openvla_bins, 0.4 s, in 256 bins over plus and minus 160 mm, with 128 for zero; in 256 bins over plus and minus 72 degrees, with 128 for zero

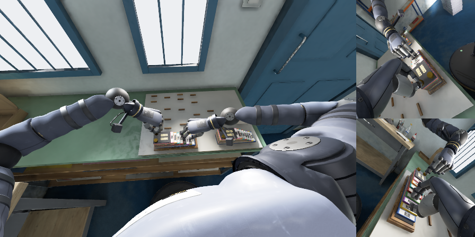R 47 97 586, -34 55 76, -94 -15 -32, 15, tips 15 32 124, 24 62 125, 6 62 125, -10 40 66, -21 39 59. L -102 59 555, 0 57 82, -100 -3 2, 0, tips 19 -39 123, 17 -54 124, 6 -45 63, -10 -42 56, -22 -41 51. Base. Head -23 55. Camera 598, 0 -58 -82

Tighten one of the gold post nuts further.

128 128 128 128 128 128 44 128 128 128 128 128 128 128 128 128 128 128 128 128 128 128 128 128 128 128 128 128 68 124 161 137 123 95 137 128 129 132 128 129 132 129 129 134 128 128 128 128 128
